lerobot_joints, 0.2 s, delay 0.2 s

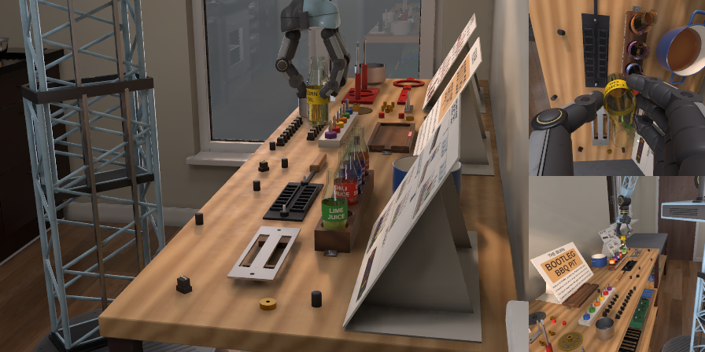R joints -13 48 2 105 3 24 -31, 698 182 257, 5 6 -100, 72 69 7, 41, tips 0 -29 176, 30 21 177, 0 35 180, -30 21 177. Torso joints 862. Base. Camera 1930 -724 546, -81 51 -30, 54 84 -3
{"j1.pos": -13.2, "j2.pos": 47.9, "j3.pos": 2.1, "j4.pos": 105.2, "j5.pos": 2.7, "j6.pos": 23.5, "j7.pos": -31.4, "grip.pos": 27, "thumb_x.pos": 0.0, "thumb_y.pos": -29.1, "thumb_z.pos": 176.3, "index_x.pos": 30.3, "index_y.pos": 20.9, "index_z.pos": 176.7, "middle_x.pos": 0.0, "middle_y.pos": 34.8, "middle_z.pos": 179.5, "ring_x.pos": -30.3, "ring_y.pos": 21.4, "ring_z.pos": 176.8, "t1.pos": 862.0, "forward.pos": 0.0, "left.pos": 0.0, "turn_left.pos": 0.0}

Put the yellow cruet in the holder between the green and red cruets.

{"j1.pos": -8.4, "j2.pos": 53.3, "j3.pos": 2.4, "j4.pos": 91.1, "j5.pos": 3.1, "j6.pos": 31.6, "j7.pos": -36.3, "grip.pos": 17, "thumb_x.pos": 0.0, "thumb_y.pos": -20.6, "thumb_z.pos": 173.3, "index_x.pos": 30.3, "index_y.pos": 20.7, "index_z.pos": 176.5, "middle_x.pos": 0.0, "middle_y.pos": 19.0, "middle_z.pos": 175.4, "ring_x.pos": -30.3, "ring_y.pos": 20.9, "ring_z.pos": 176.7, "t1.pos": 862.0, "forward.pos": 0.0, "left.pos": 0.0, "turn_left.pos": 0.0}
